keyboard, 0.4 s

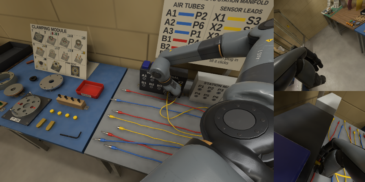R 179 560 482, -11 96 24, 94 18 -29, 10, tips 16 31 124, 25 59 125, 6 56 126, -13 40 66. L -542 102 -218, -1 100 0, 99 1 -14, 22, tips 16 -28 124, 25 -66 124, 6 -66 124, -13 -40 66. Base. Head -35 48. Camera 612, 0 74 67, 100 0 0

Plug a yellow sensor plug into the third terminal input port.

R> x10 thumb 3 23 -9 index -1 -13 -4 middle 0 -8 -5 ring 0 -1 -2
